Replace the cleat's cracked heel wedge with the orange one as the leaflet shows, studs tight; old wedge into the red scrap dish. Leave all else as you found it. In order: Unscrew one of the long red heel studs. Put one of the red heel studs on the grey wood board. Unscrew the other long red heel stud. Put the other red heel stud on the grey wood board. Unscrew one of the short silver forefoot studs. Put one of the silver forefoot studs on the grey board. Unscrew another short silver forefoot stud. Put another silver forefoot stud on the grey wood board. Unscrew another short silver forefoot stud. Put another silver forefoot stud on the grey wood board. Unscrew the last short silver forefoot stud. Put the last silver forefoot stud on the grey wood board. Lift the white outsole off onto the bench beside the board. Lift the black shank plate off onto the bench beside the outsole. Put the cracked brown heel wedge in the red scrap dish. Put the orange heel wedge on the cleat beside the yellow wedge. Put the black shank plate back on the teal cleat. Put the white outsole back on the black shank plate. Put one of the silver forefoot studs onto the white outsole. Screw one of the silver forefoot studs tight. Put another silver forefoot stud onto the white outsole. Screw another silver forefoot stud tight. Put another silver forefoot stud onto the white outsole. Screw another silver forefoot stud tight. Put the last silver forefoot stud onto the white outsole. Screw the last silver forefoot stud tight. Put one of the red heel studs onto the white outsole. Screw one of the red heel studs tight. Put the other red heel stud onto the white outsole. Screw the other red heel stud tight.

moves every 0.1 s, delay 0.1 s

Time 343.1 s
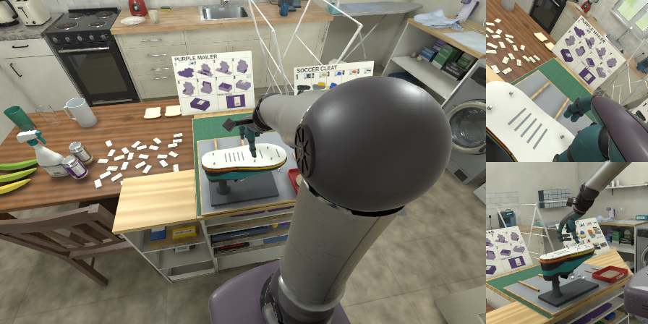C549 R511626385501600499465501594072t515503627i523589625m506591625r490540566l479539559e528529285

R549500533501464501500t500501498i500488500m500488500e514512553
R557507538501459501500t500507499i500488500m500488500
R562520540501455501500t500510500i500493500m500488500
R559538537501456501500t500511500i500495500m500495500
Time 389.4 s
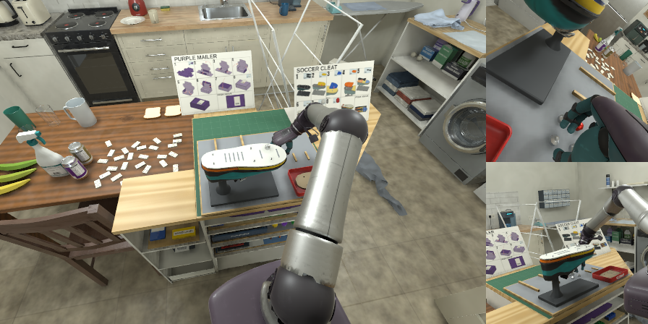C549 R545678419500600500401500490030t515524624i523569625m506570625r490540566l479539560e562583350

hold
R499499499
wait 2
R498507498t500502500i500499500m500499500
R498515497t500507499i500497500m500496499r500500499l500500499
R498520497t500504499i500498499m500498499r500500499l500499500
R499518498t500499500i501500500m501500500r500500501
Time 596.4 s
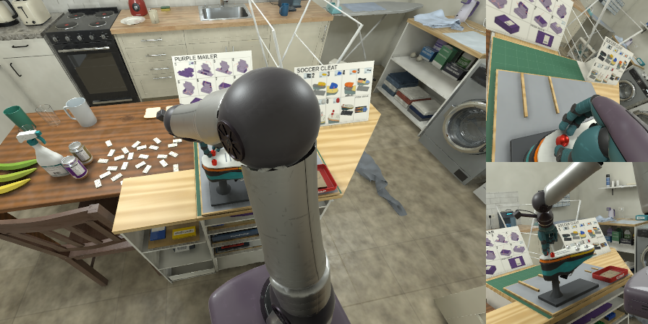C549 R479634384500600499533501594021t515529624i524565625m507565625r490539565l479539559e514533296

R501499498501447501500r500501501
R502499499501455501500
R502499499501460501500
R502498500501463501500
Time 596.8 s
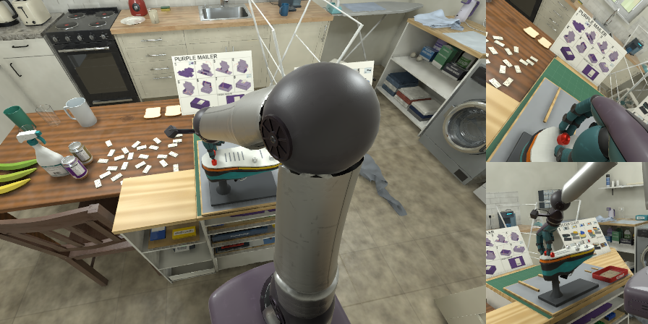C549 R479634383501600499484501599021t515529624i524565625m507565625r490540566l479539560e522531294

R502499501501464501500
R502499501500465501500e542506523
R502499501500464501500
R501498500500460501500
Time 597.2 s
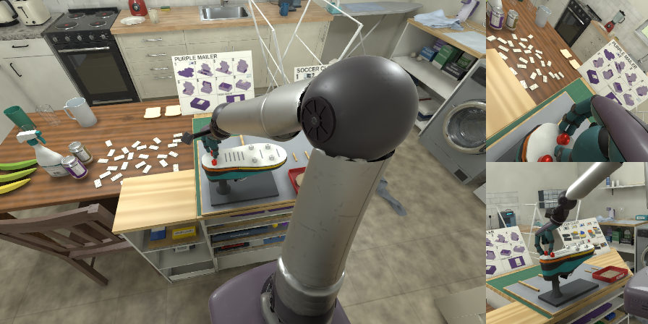C549 R479634383502600499446501584021t515529624i524565625m507565625r490540566l479539560e532531299

R501498500500455502500
R501497500500448502500
R501497500500441502500
R501497500500435502500
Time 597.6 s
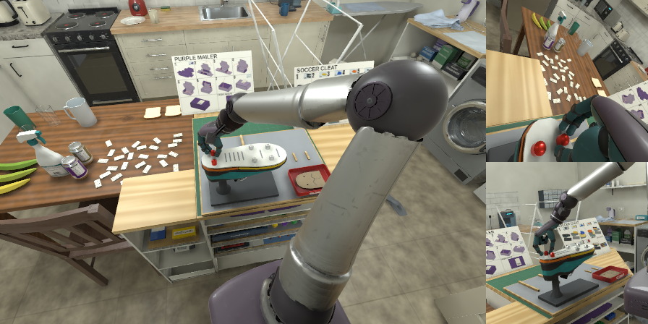C549 R479634383502600500412502547021t515529624i524565625m507565625r490540566l479539560e550538311

R502498500499431501500
R502499500499430501500
R502500499499429500500
R501501499499429500500
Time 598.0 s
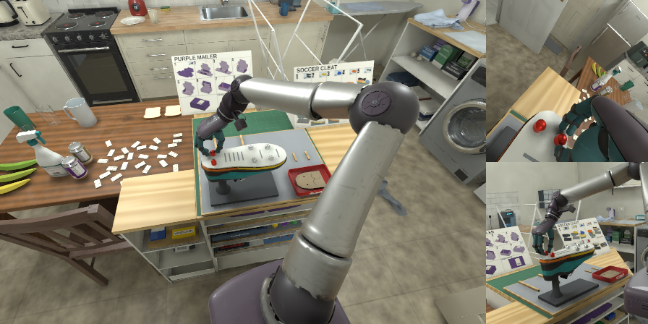C549 R478633383500600501404500473021t515529624i524565625m507565625r490540566l479539560e562555330

R501502499499429499500
R501502499499429499500e452542544
R501502498499429498500
R500501498499441498500
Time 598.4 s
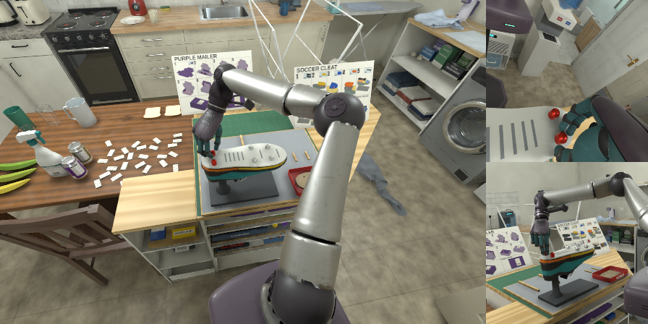C549 R479633383499600501452500412021t515529624i524565625m507565625r490540566l479539560e554570346

R499500498499462498500
hold
hold
hold
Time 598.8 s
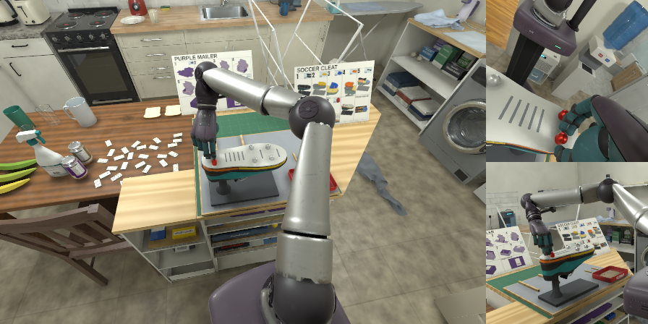C549 R479633383499600500492500400021t515529624i524565625m507565625r490540566l479539560e543576352

R501500499
Rt500505500i500496500m500495500
hold
R500501499i500496500m500495500
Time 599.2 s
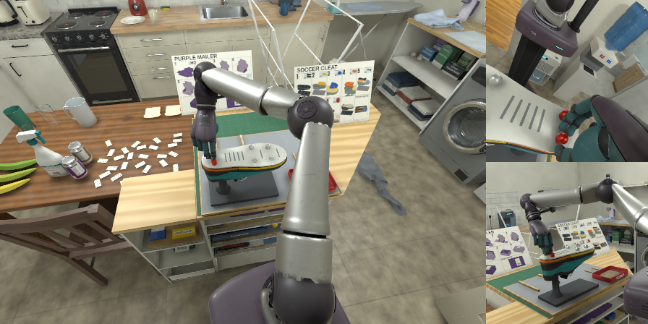C549 R479633383500600500493500400017t515531624i524563625m507563625r490540566l479539560e542576352

Ri500495500m500495500
Rt500499500m500499500
Rt500505499i499499500m500498499
R501500499500502500500t501511497i499497499m499496498r500500498l500500498
R501500499500507500500t501515495i499495497m499494497r500500497
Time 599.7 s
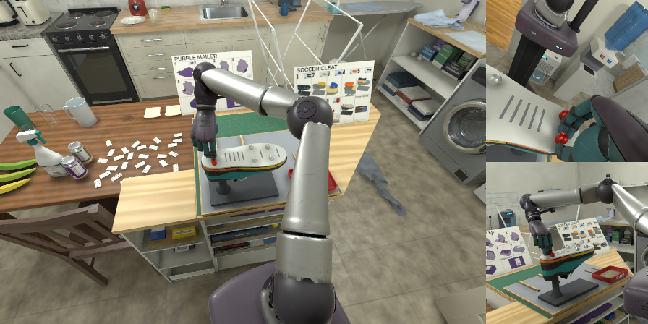C549 R479633383500600500493500400013t515532625i524560626m507560626r490540566l479539560e542576352

R501499499500514500500t501511497i499495498m500496498l501500497
R501499499500532500500t501512497i499494498m500495498r500500497
R501499499501549500500r500500497l501501498
R501499499501562500500t501512496l501500498e548477474
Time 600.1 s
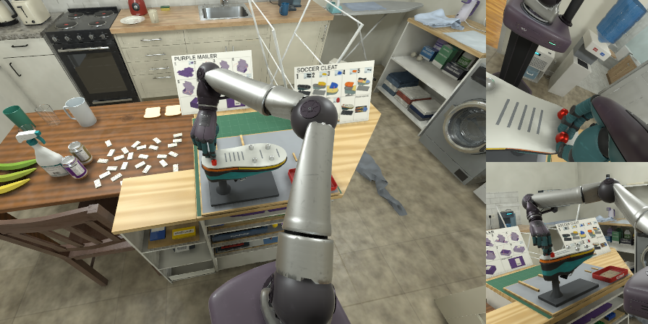C549 R479634383501600500478500402010t515534624i524560625m506558625r490540563l479539557e545575351

R501499499500568501500t502513496i498493498m500495498r500500497l500500498
R501499499500570501500t502515495i498492498m500494498l500500498
R500499499500571502500t502516494i498492497m500493497r500501497l500500498
R500499499500571501500l500501498
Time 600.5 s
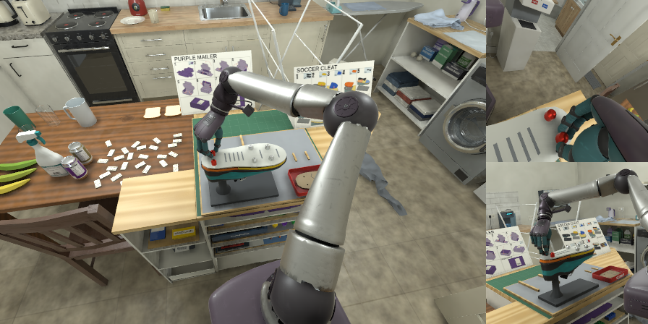C549 R479634383501600500419501441010t515534624i524560625m506558625r490540560l479540554e559566341

R500499499501570501500r500501498l500501498
R500499499501570501500t503516495
R500500499501569500500m499494498r499501499l500501499
R501500499501561501500
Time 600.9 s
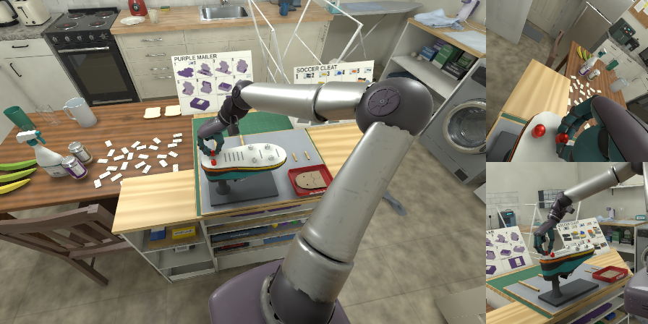C549 R479634383501600499401501516010t514534624i524559625m507558625r491541557l479541552e561548322

R501500499502551500500
R501499499502543500500t505517494i499494498r500501499l500500499
R500499499501539500500
R500499499501536500500
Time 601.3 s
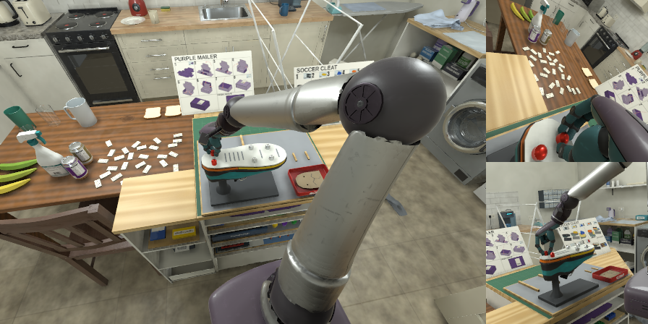C549 R479634383501600499429501571009t514534624i524559625m506557625r490542557l478542551e543534306

R500499499501534500500
R500499499501533500500
R500499500501533500500
R500499500501537499500
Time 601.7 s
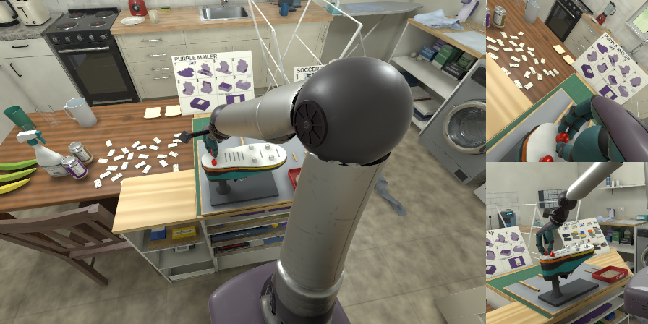C549 R479634383500600499463501593009t515534624i524560625m506557625r490542556l478542551e528531297

R499499500501541499500e472502496
R500499500501546498500t503516495i498492497m500494497r500501500
R500499501501553498500
R500499501501561498500
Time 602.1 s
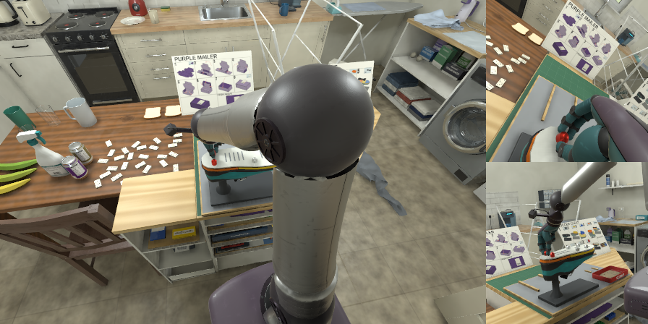C549 R479634383499600499506501600009t515535624i524560625m506558625r490543556l478542551e519531294

R500499501501567498500
R500499500501570498500
R500499500501570498500
R500499500500571498500
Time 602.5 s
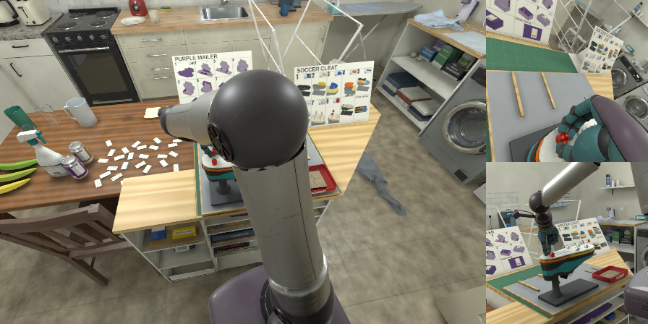C549 R479634383499600500569501572010t514534624i523559625m506557625r490543556l478542551e507536300

R500499500500570499500
R500499500499570499500
R500499500499570499500e478536543
R500499500499567499500
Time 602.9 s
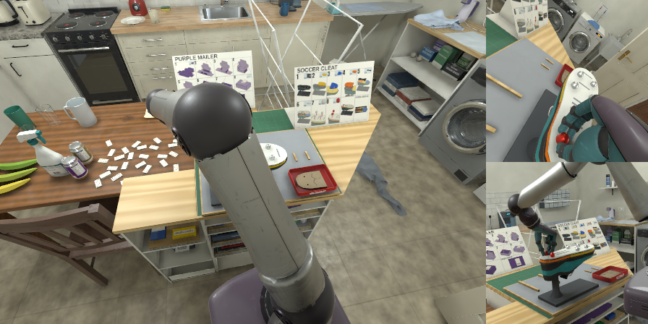C549 R479634383499600501600501501009t514534624i523559625m506558625r490543556l478542551e494545311

R500499500499548499500
R501499499499527499500
R501499499
Rt506516495
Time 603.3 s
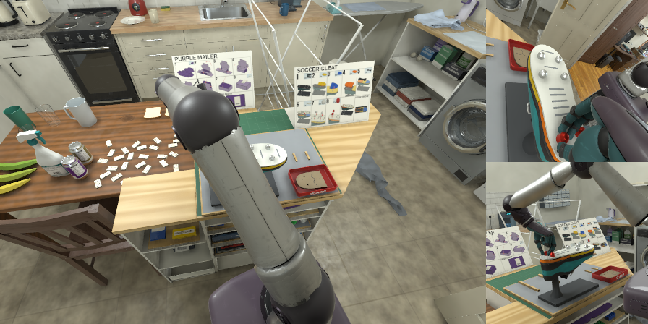C549 R479634383500600501583500445009t513535624i523559625m506558625r490543556l478542551e491554321

hold
hold
R502498499t503508498i499496499m500496499
R502497500500499500500t499500500i500499500m500500501
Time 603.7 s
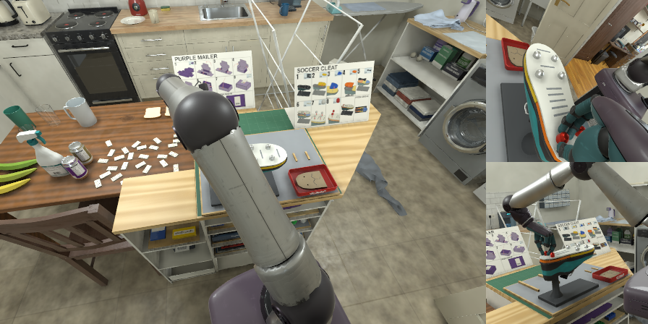C549 R479634383501600500582499442010t514534624i524560625m506558625r490543556l478542551e491554322

R502497500500494500500t500498500i500502500m500502500
R502498500500487501500t500496500i500504500m500504500
R501499499500469501500i500504500m500504499
R501499499500453500500i500502500
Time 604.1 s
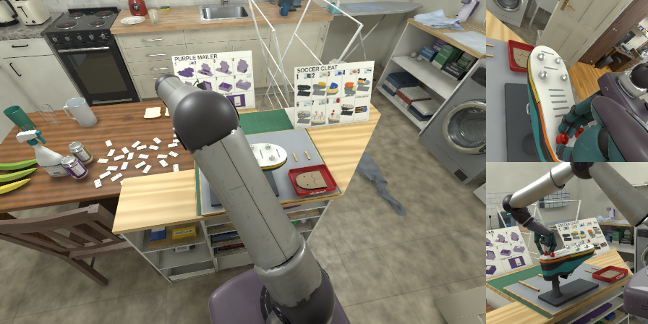C549 R479634383500600500586500449016t513531624i524562625m506562626r490543556l478542551e491553321

R501499498500440500500t500498500m500502500r500499501l500500501
R501499499500435500500t501499500r500498503l500499504
R501499499500433500500m500501500r500499503l501497504
R501499499500432499500i500501500r500498506l500499504
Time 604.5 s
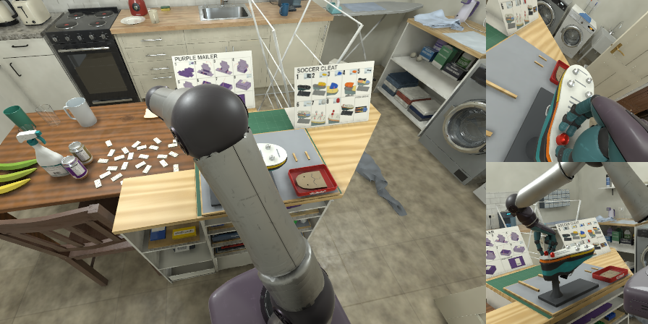C549 R479634383500600500599500511020t514529624i524564625m506564626r490542558l478541553e494545311

R500499499500432499500t501499500r500500504l500500502
R500499498500432500500r500499503l501500502
R500499498500432500500r500500502l501500502
R501499498501435500500r500500502
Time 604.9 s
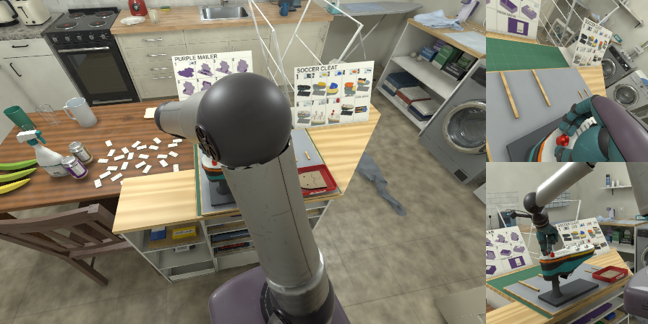C549 R479634384500600499565501576021t515529624i524565625m506565625r490541563l478540556e505536301

R501499498501453500500r500500502l500500502
R502499498501473501500r500500502
R501499499501489501500l500500502
Rl500500501
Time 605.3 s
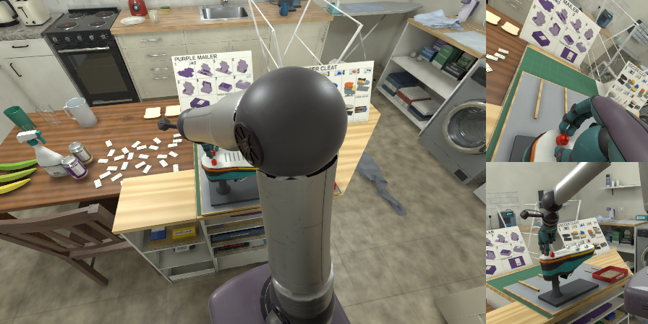C549 R479634383501600500520500598021t515528624i524565625m506565625r490541565l479539558e515532295

hold
hold
R502499499t500505500i500496500m500495500
R502500499
Rt500505500m500495500
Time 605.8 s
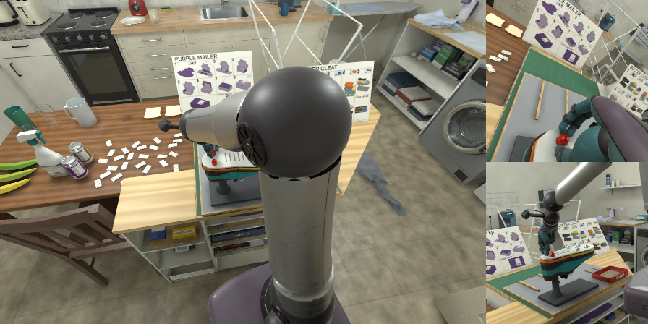C549 R479634383500600500519500598017t515530624i524563625m506562625r490541566l478539559e516532294

Rt500499500i500496500m500495500
R502500499500501500500t500499500m500495500
R502500499500502500500i500496500m500500499
R501499499500507500500i500496500
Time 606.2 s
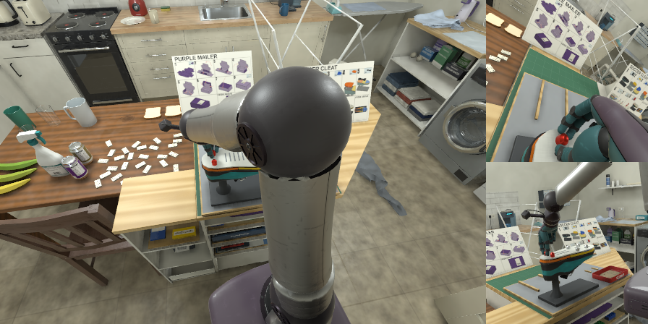C549 R479634383500600500519500598013t515530625i524559625m506558626r490541566l478539559e516532294

R501499499500514500500t501506499i500499500m500497499
R501499499500531500500t501512497i499497498m500493498r500500498l501500498
R501500499500547500500t501511497r500500497e473512518
R501500499500559500500t501511497i499496498l501500497
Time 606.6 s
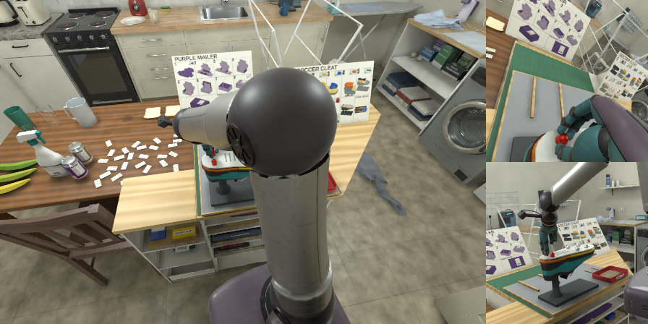C549 R479634383500600500539500592011t514532625i524558625m506557625r490541565l479539558e514532295

R501500499500565500500t502512496i499495498m500493497r500500497
R500500499500567500500t504513496r500500497l500500498
R500500499500567499500t506515495i499494498m500492496l500500498
R500500499500567499500r500500497l500500498
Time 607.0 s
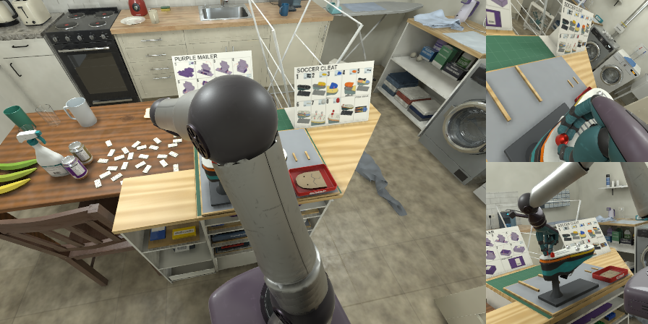C549 R479634383500600500590500544009t511533624i524557624m506557625r490541561l479540555e502538304

R500500499500567500500t508515496m499491496l500501498
R500500500500568500500t509514496r500501497l500501498
R500499500500564500500e488531539
R500499500500547500500t510513496i497492497l500501498
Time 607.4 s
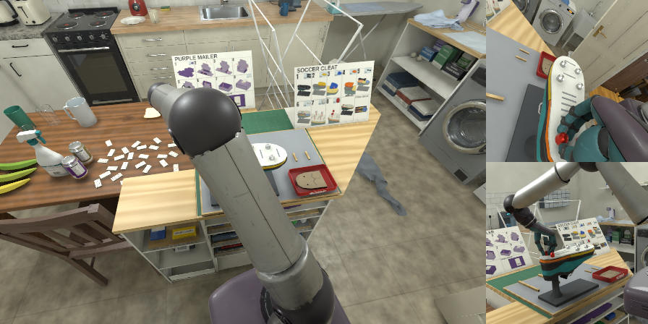C549 R479634383500600500596500471007t511535623i525559625m506555625r490541558l479541553e492549315

Ri497490497m500494497r499501498
R502499502t511511496i497489496m500497498
hold
hold
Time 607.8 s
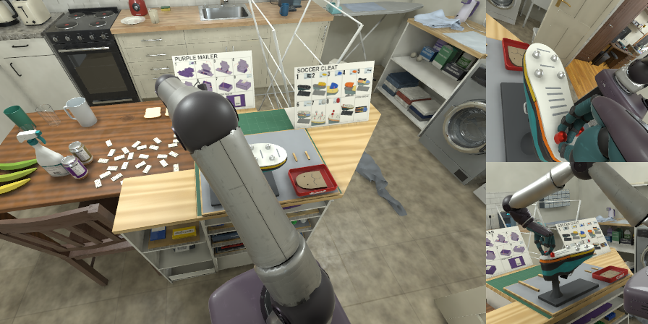C549 R479634382501600500582499443006t512536623i524560626m506552623r490542556l478541551e491554321

hold
R501499499500500500500
hold
hold
R502499500t510512497m500498500r500501500
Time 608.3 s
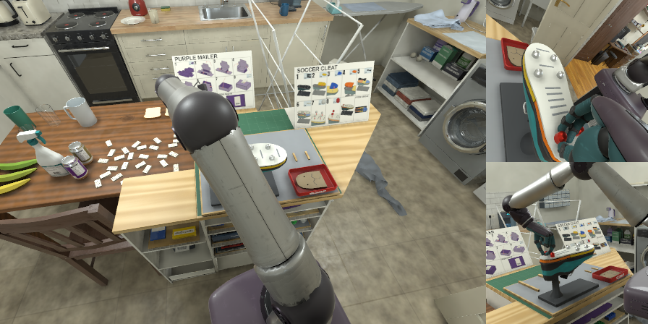C549 R479634382501600500582499443006t513535623i524560625m506552623r490542556l478541551e491554321

R501499499
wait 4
R502500500t505506498i498494498m500501500
R503499502t499500500i500499500m500501500
R504499503500501501500t500498500i500502500m500502500
Rt500496500i500504500m500504500
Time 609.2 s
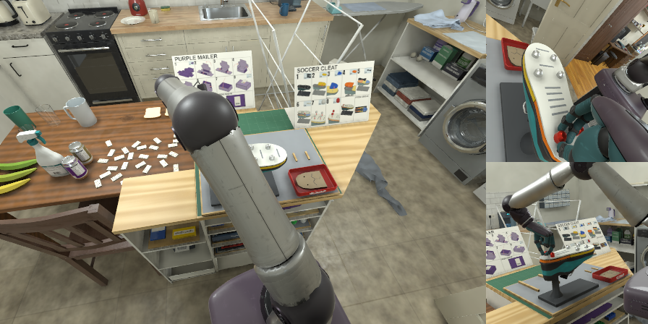C549 R479634382501600500582499443007t513535624i525562626m506552623r490543556l478541551e491554321

Rt501489500i500510499m500516501r500499502l500499501
Rt502483500i499515499m500525501r500499504l500499504
Rt501488501i499509500m501526501l500499503
Rm501512501r500499506l501499506
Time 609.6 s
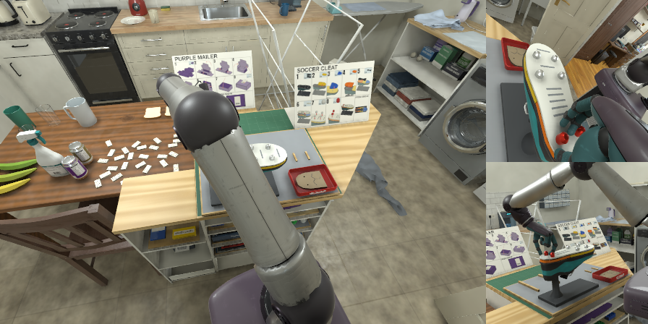C549 R479634383500600500581500442036t514522624i524574625m506571624r490542559l478540554e491554322

Ri500499500m501500501r500499505l501499504
Rt500501500r500499505l501499504
Rr500500502
Rr500500502
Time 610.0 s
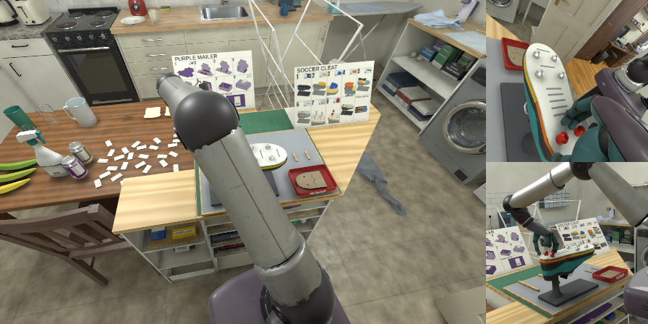C549 R479634383500600500582500442040t515519625i524574625m507575625r490540565l479539559e491554322

R501496499500498500500
R501489499500495500500
R502479497500488500500
R503468495500480500500
R506460490500470500500
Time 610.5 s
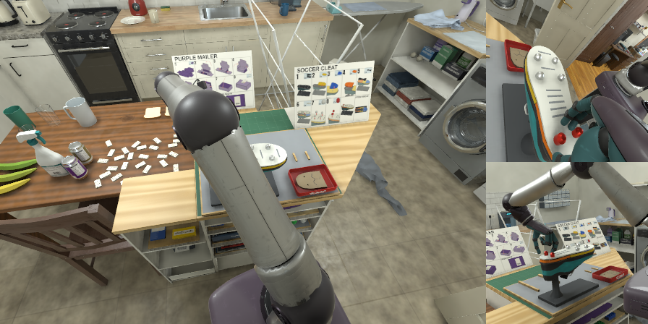C549 R479631383500600500584500446040t515519625i524574625m507575625r490540566l479539559e491553320

R509454483500458500500
R511452477500450500500
R513450473500445500500
R512453473500446500500
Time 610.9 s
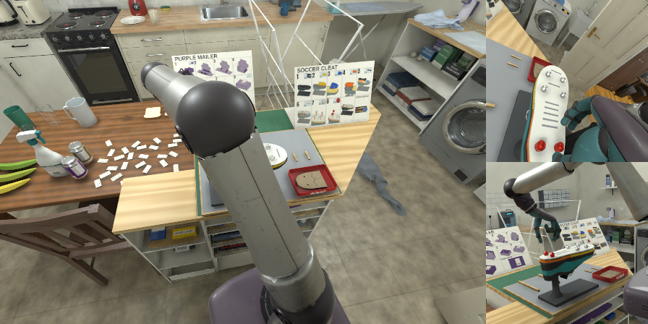C549 R481618378500600500599500485040t515519625i524574625m507575625r490540566l479539559e498542307

R511458476500451499500
R509466480500460499500
R507475485500470499500
R505484490500481500500
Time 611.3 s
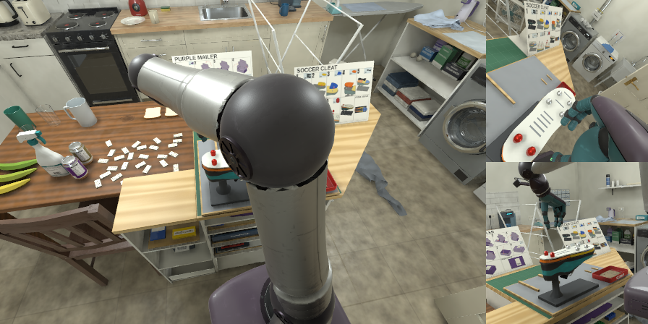C549 R484604371500600500592500540040t515519625i524574625m507575625r490540566l479539559e514531291

R504491495500490500500
hold
hold
R501499499
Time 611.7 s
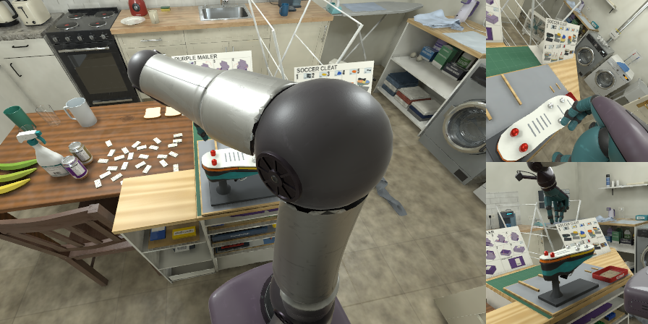C549 R485600369500600500584500555040t515519625i524574625m507575625r490540566l479539559e520530285

hold
hold
hold
hold
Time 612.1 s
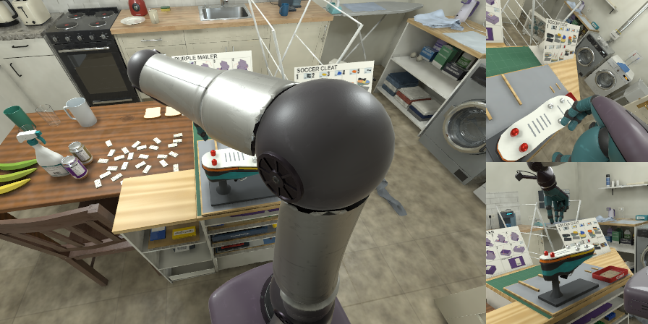C549 R485599369500600500584500555040t515519625i524574625m507575625r490540566l479539559e520530285

hold
hold
hold
hold
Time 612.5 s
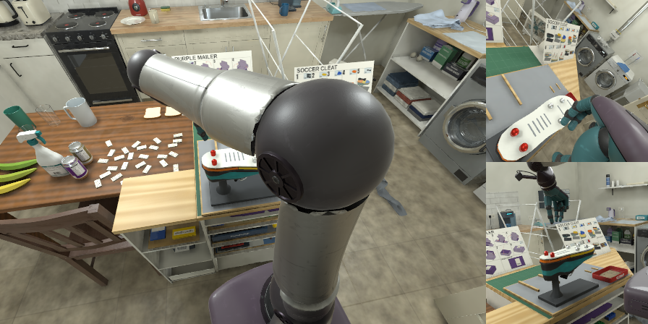C549 R485600368500600500584500555040t515519625i524574625m507575625r490540566l479539559e520530285

done
